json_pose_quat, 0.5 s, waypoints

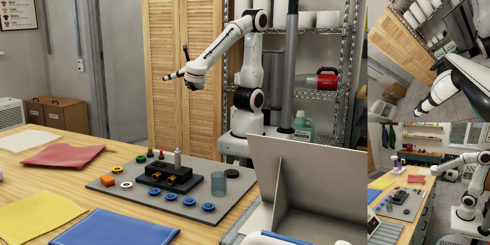R 179 -307 272, -30 -90 -31, -94 34 -8, 97, tips 21 -16 175, 22 143 178, 9 62 105, -14 57 94, -30 55 85. Base. Camera 1719 571 578, -84 -47 -29, -48 88 -2
{"arm": {"position": [0.179, -0.307, 0.272], "rotation": [0.463, 0.446, -0.674, 0.365], "gripper": 0.097, "thumb": [0.021, -0.016, 0.175], "index": [0.022, 0.143, 0.178], "middle": [0.009, 0.062, 0.105], "ring": [-0.014, 0.057, 0.094], "little": [-0.030, 0.055, 0.085]}, "base": [0.000, 0.000, 0.000]}

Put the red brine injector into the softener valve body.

{"arm": {"position": [0.180, -0.307, 0.157], "rotation": [0.462, 0.447, -0.674, 0.365], "thumb": [0.021, -0.015, 0.175], "index": [0.022, 0.148, 0.176], "middle": [0.009, 0.062, 0.106], "ring": [-0.015, 0.057, 0.094]}}
